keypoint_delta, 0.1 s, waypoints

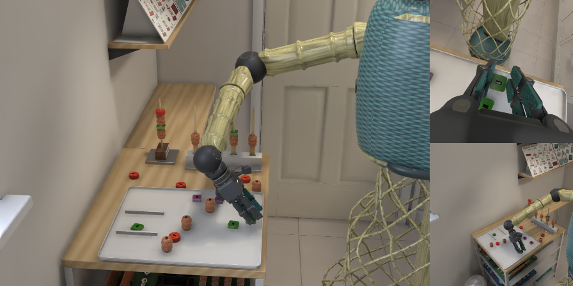R 115 985 1559, 61 79 -4, -6 0 -100, 33. Base. Camera 1049, 0 43 90, 100 0 0

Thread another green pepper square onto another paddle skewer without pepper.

R491471552504498465492498487 B500500500
